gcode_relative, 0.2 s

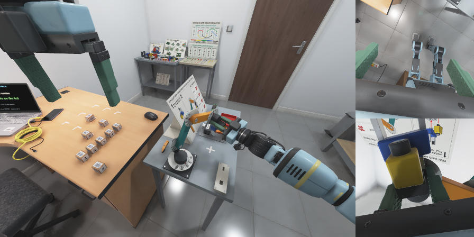R 689 -112 208, 67 74 0, -70 64 -31, 36. L 379 207 480, 0 0 -100, 0 -100 0, 110. Base. Camera 205 11 586, 78 10 -62, 13 -99 0

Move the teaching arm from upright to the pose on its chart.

T1 G91 G1 X-4.4 Y-1.7 Z-9.9 A3.5 B4.4 C-1.2 S0.0
